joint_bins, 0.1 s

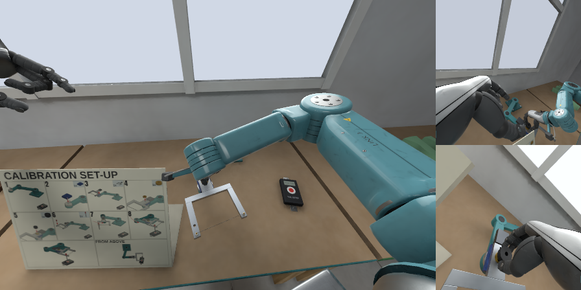R joints 99 27 -99 122 52 -97 113, 462 -92 146, 0 0 -100, 95 -31 0, 24, tips 12 27 124, 25 66 125, 7 67 125. L joints 81 36 -20 83 104 -95 37, 499 172 452, -41 -71 -58, -87 50 0, 43, tips 15 -7 124, 15 -87 126, 6 -43 74. Torso joints 284. Base. Head -20 40. Camera 157 -29 548, 72 -26 -64, -34 -94 0

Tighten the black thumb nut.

128 128 128 128 128 128 128 24 125 123 130 129 131 129 128 129 128 128 128 128 128 128 128 128 113 128 128 128 128 128 128 128 128 128 128 128 128 128 128 128
